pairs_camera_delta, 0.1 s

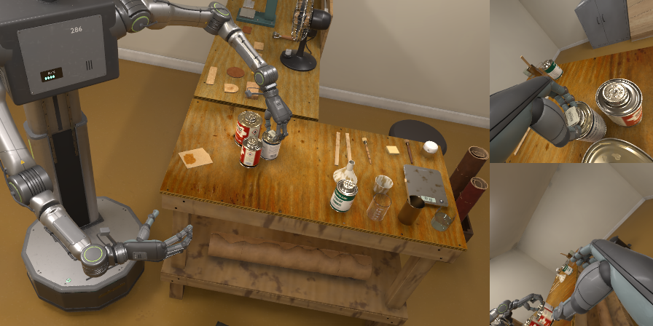R -225 182 1417, 46 -58 67, 88 38 -28, 105, tips 18 -5 148, 25 117 150, 5 117 149, -15 118 145, -33 118 125. L 118 -123 1947, -11 69 71, -62 -61 50, 37, tips 16 -28 148, 29 -82 149, 7 -83 149, -12 -51 67, -26 -49 61. Camera 2250, 14 -71 -70

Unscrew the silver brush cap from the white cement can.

R: position x=+1 y=+0 z=+1 rotation rx=+0.0 ry=+0.0 rz=+0.1 grip=+1 thumb thumb_x=+0 thumb_y=+0 thumb_z=+0 index index_x=+0 index_y=+0 index_z=+0 middle middle_x=+0 middle_y=+0 middle_z=+0 ring ring_x=+0 ring_y=+1 ring_z=+0 little little_x=+0 little_y=+0 little_z=+0 | L: position x=-1 y=+2 z=+8 rotation rx=+3.5 ry=-14.0 rz=-14.2 grip=-15 thumb thumb_x=+5 thumb_y=-33 thumb_z=-10 index index_x=-3 index_y=+16 index_z=-4 middle middle_x=+0 middle_y=+15 middle_z=-5 ring ring_x=+0 ring_y=+1 ring_z=+0 little little_x=+1 little_y=+0 little_z=+0
